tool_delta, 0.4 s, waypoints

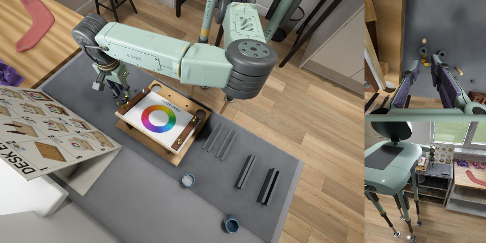R -197 545 344, 1 100 0, -93 1 38, 26. Base. Camera 1375, 4 92 38, 100 -5 0

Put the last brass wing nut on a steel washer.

R501500525500500502500
